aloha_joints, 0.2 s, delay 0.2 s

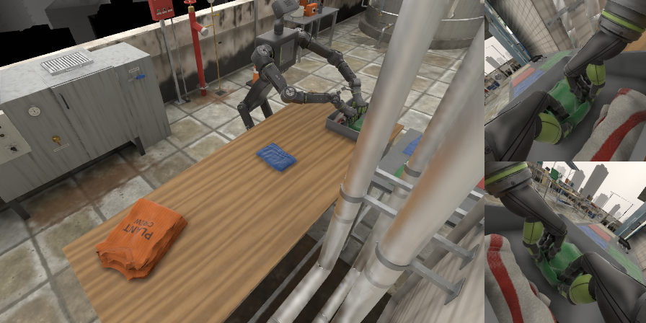R joints 55 10 -66 60 37 -41 33, 638 24 42, 9 18 -98, 92 36 16, 1, tips 17 42 123, 21 59 126, 4 57 125, -12 51 122, -28 53 109. L joints 61 28 -77 64 71 -31 7, 640 102 45, 7 -21 -98, -87 46 -16, 3, tips 17 -42 123, 18 -61 126, 4 -58 126, -13 -51 121, -27 -53 109. Torso joints 463. Base. Camera 1134 -1568 1113, -51 53 -68, 74 67 -4
[1.069, 0.491, -1.341, 1.111, 1.243, -0.545, 0.124, 0.03, 0.017, -0.042, 0.123, 0.018, -0.061, 0.126, 0.004, -0.058, 0.126, -0.013, -0.051, 0.121, -0.027, -0.053, 0.109, 0.968, 0.168, -1.154, 1.041, 0.639, -0.721, 0.568, 0.01, 0.017, 0.042, 0.123, 0.021, 0.059, 0.126, 0.004, 0.057, 0.125, -0.012, 0.051, 0.122, -0.028, 0.053, 0.109, 0.463, 0.000, 0.000, 0.000]

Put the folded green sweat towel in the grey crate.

[1.069, 0.489, -1.341, 1.108, 1.252, -0.553, 0.119, 0.00, 0.019, -0.066, 0.110, 0.020, -0.041, 0.119, 0.005, -0.048, 0.121, -0.013, -0.052, 0.122, -0.027, -0.053, 0.109, 0.968, 0.166, -1.153, 1.034, 0.652, -0.724, 0.559, 0.00, 0.017, 0.053, 0.119, 0.021, 0.048, 0.123, 0.005, 0.053, 0.123, -0.012, 0.051, 0.122, -0.028, 0.053, 0.109, 0.463, 0.000, 0.000, 0.000]
